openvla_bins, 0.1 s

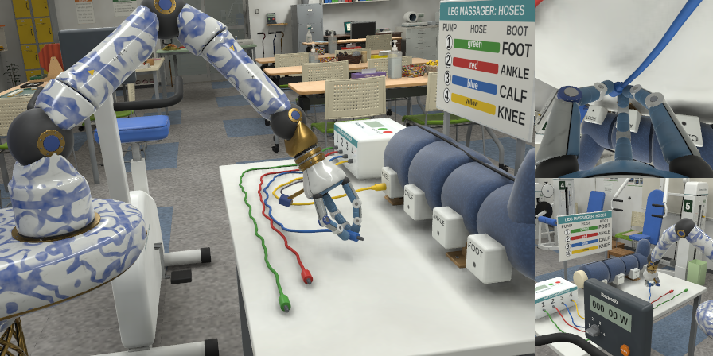R 168 103 1080, 50 87 -6, 65 -33 69, 7, tips 0 -24 145, 5 2 147, -5 1 147. Base. Camera 480, -6 -95 -30

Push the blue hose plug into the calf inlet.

133 124 142 127 109 122 80 128 128 128 128 128 128 128 128 128 128 128 128
